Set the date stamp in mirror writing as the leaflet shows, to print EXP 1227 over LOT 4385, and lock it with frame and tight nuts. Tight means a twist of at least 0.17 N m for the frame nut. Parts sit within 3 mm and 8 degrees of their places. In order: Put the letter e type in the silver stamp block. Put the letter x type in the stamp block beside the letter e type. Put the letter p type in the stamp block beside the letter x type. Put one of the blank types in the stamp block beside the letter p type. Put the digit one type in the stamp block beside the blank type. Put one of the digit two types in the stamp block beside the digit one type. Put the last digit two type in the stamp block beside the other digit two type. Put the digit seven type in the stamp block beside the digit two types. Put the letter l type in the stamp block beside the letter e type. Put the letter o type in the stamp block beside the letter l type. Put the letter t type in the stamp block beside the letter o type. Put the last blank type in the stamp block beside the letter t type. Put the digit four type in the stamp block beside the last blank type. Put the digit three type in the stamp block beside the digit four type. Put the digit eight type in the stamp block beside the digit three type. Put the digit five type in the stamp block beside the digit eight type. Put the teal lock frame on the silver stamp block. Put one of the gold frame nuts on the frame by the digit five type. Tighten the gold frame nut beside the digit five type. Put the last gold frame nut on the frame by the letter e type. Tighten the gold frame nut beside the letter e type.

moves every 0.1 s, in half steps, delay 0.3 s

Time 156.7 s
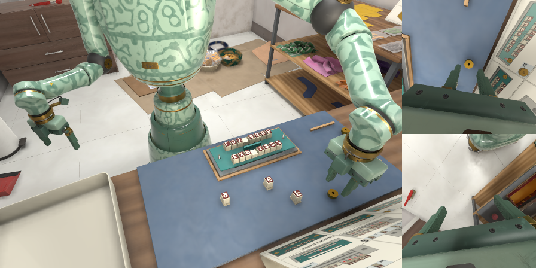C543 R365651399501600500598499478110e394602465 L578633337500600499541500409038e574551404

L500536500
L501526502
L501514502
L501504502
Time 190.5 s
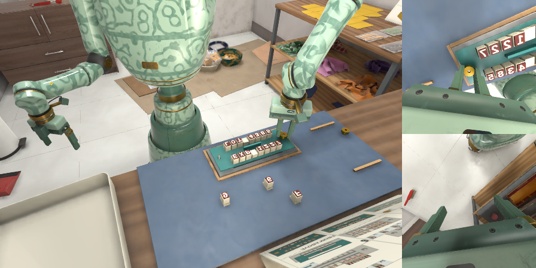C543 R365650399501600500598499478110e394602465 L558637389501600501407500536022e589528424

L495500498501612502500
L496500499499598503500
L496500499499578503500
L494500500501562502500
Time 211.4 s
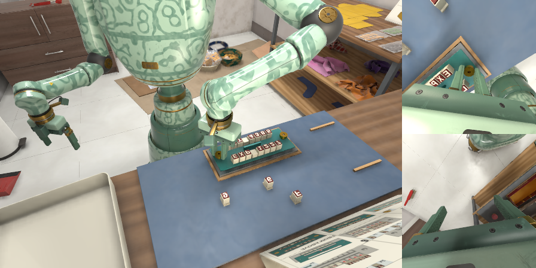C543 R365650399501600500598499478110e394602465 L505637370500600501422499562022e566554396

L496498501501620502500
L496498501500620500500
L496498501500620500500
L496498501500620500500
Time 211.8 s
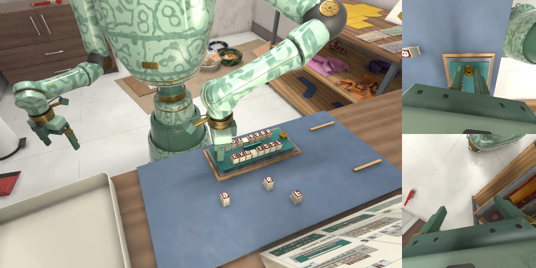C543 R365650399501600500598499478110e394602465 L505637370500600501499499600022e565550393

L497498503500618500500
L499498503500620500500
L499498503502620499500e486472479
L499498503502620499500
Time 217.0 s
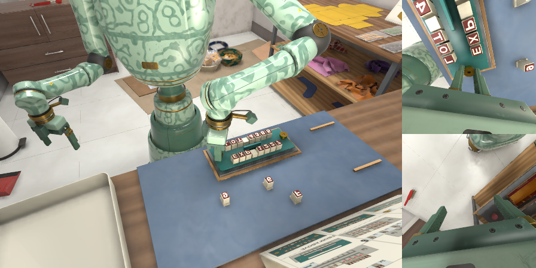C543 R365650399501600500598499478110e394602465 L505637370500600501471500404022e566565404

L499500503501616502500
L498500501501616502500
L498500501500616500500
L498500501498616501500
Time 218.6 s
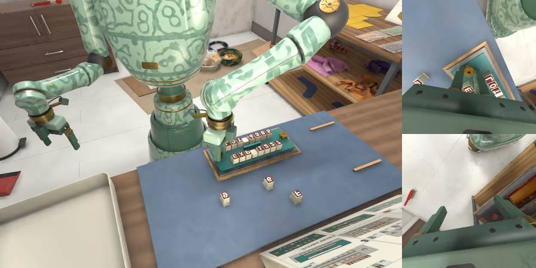C543 R365650399501600500598499478110e394603465 L505637370500600501552499585022e564548391

L499498503500616500500
L499498503500616500500
L499498503500614500500
L501498502500596500500
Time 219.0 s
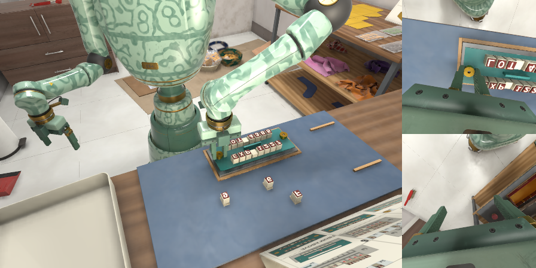C543 R365651399501600500598499478110e394603465 L505637370500600501599500516022e563543388

L501498502500574500500
L501498502500542500500
L501498502500516500500
hold
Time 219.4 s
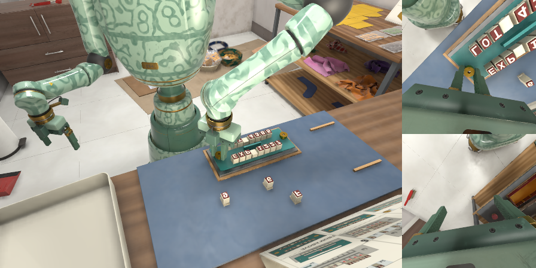C543 R365651399501600500598499478110e394603465 L505637370499600501580501441022e561539385

hold
L501498502500498500510
L501498502500498500509
hold
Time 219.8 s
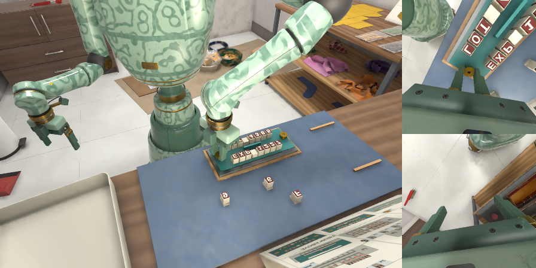C543 R365651399501600500598499478110e394603465 L505637370499600501567501426022e560538384

hold
L500500500500492500500
L500500500500470500500
L500500500500444500500
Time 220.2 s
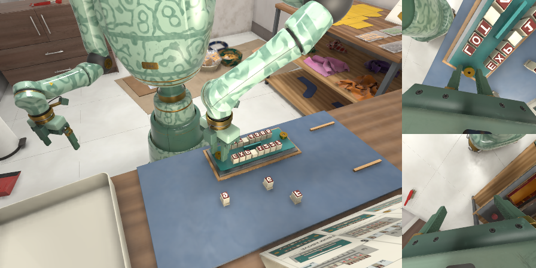C543 R365650399501600500598499478110e394603465 L505637370499600501568501427031e560538384

L500498500500414500500
L500498500500394500500
L500500500500386500500
L500500500500386500500
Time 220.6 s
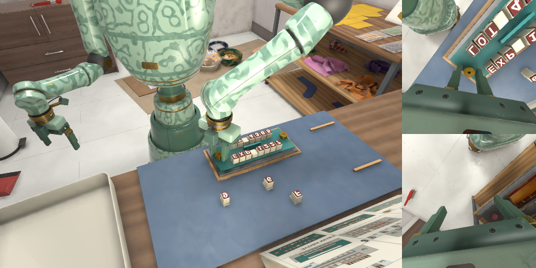C543 R365651399501600500598499478110e394603465 L505637370499600501582501443031e561539385

L501500502500386500500
L499500503500386500500
L498500501500386500500e506514511
L500500500500386500500
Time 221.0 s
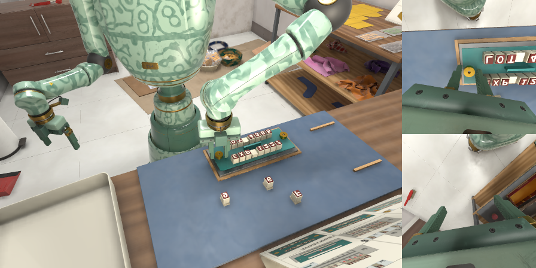C543 R365651399501600500598499478110e394603465 L505637370500600501598500520031e563544388

L500500500500386500500
L501500502500386500500
L500498500500384500500
L500498500500384500500
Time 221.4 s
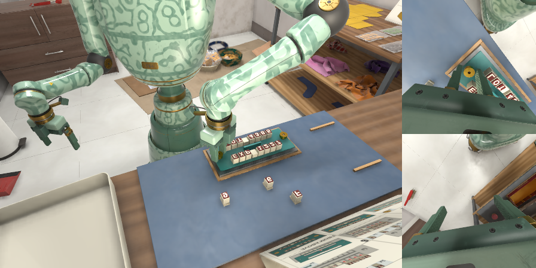C543 R365650399501600500598499478110e394602465 L505637370500600501550499586031e564548391

L501500502500386500500
L499500503499386498500
L498500501499386498500
L498500501500386500500
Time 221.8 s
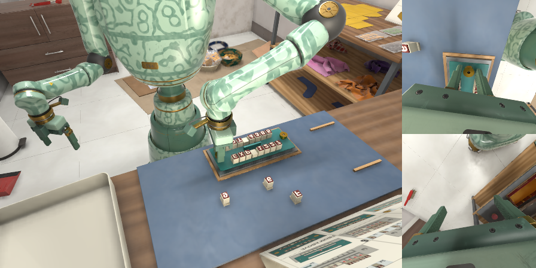C543 R365651399501600500598499478110e394602465 L505637370499600502468498595031e565552394

L501500502500386500500e502514512
L501500502500386500500
L500498500500386500500
L500500500500384500500
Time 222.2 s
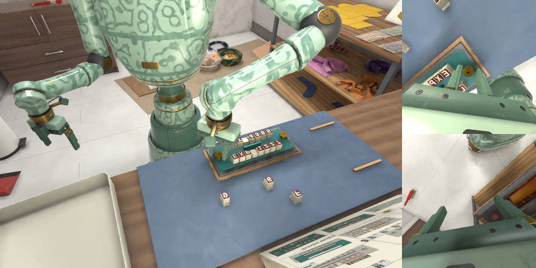C543 R365651399501600500598499478110e394602465 L505637370499600501408499540031e566557397

L501500502501384497500
L500500500501386497500
L498500501500386500500
L499500503500394500500
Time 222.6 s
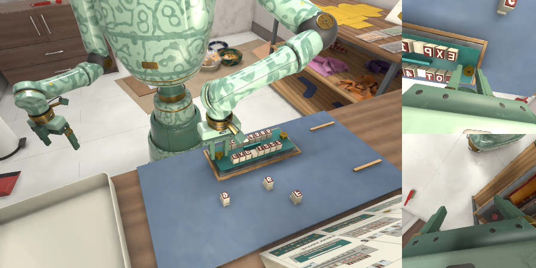C543 R365651399501600500598499478110e394602465 L505637370499600501410499457031e566560400

L501500502500416500500
L500498500500444500485
L500500500500472500500
L500500500
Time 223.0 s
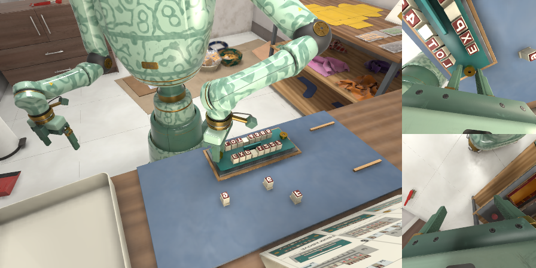C543 R365651399501600500598499478110e394602465 L505637370499600501470501405031e566565404

hold
L501500502502510499500
L501500502502532499494
L501500502500560500500
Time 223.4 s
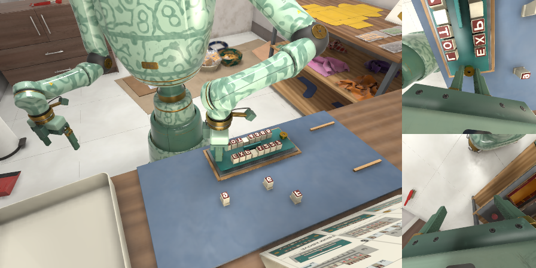C543 R365651399501600500598499478110e394602465 L505637370499600501496500400022e566567406

L501500502500588500500
L501500502500606500500
L501500502498614501500
L500500500498616501500
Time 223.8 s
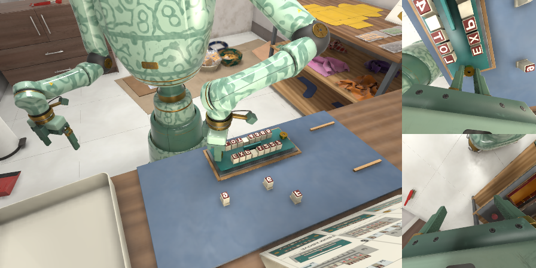C543 R365651399501600500598499478110e394602465 L505637370499600501474501404022e566566404

L498500501498614501500
L498500501498614501500
L498500501498614501500
L497500499501614502500
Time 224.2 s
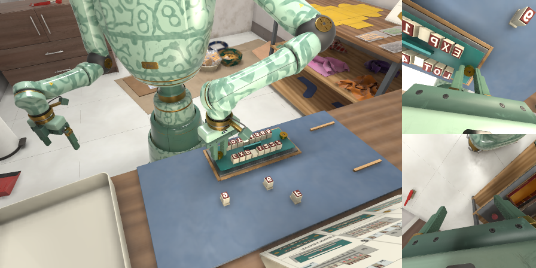C543 R365651399501600500598499478110e394602465 L505637370500600501412500453022e566561401

L497500499501616502500
L497500499499616503500
L496500499499614503500
L496500499499616503500
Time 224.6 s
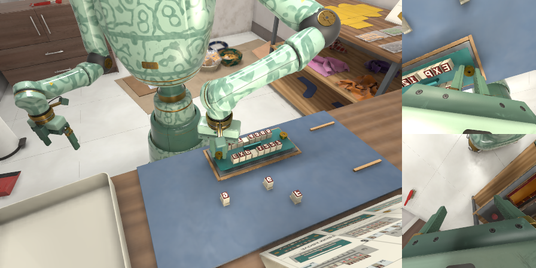C543 R365650399501600500598499478110e394602465 L505637370500600501406499534022e566557397

L496498499499616503500e493476481
L496498499501614502500
L496498501500614500500
L496498501500614500500
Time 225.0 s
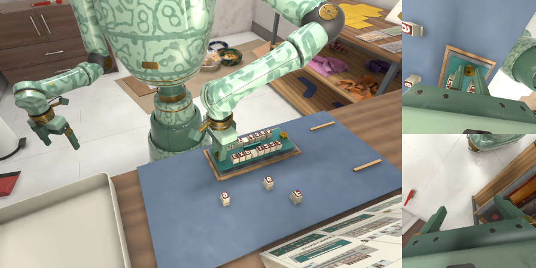C543 R365650399501600500598499478110e394602465 L505637370500600501464499593022e566553394

L496498501501616502500
L496498501501616502500
L496498501501614502500
L497498503500616500500
